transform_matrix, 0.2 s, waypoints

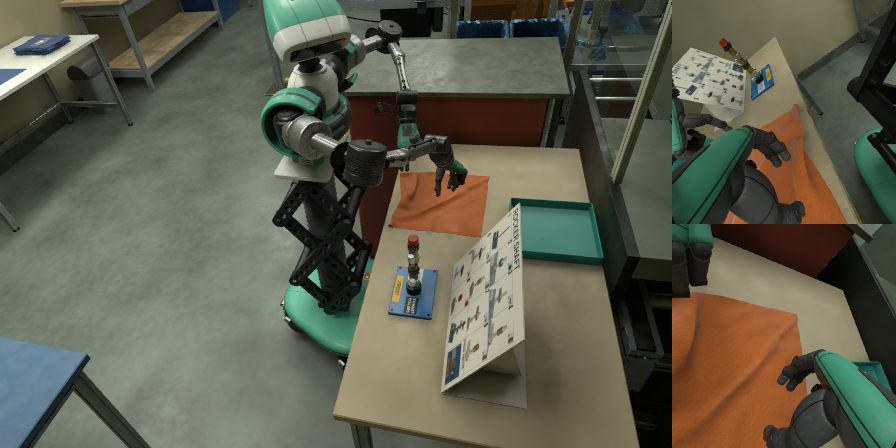R 431 -55 961, -11 -16 -98, 57 80 -20, 50, tips 15 14 124, 24 79 125, 6 79 125, -10 40 66, -21 39 59. L 278 82 963, 0 1 -100, -15 99 1, 50, tips 15 -14 124, 24 -79 125, 6 -80 125, -10 -40 66, -22 -39 59. Base. Camera 501 -1286 1922, -26 70 -66, 96 25 -12
right matrix: -0.816 0.567 -0.112 0.431 0.578 0.800 -0.160 -0.055 -0.002 -0.195 -0.981 0.961; gripper: 0.050; thumb: 0.015 0.014 0.124; index: 0.024 0.079 0.125; middle: 0.006 0.079 0.125; ring: -0.010 0.040 0.066; little: -0.021 0.039 0.059
left matrix: -0.988 -0.155 0.004 0.278 -0.155 0.988 0.008 0.082 -0.005 0.007 -1.000 0.963; gripper: 0.050; thumb: 0.015 -0.014 0.124; index: 0.024 -0.079 0.125; middle: 0.006 -0.080 0.125; ring: -0.010 -0.040 0.066; little: -0.022 -0.039 0.059
base: 0.000 0.000 0.000

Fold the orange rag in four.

right matrix: -0.893 0.445 -0.072 0.459 0.451 0.883 -0.134 -0.038 0.004 -0.152 -0.988 0.959; index: 0.024 0.080 0.125; middle: 0.006 0.080 0.125
left matrix: -0.989 -0.146 -0.001 0.273 -0.146 0.989 0.001 0.066 0.001 0.001 -1.000 0.962; little: -0.021 -0.039 0.059
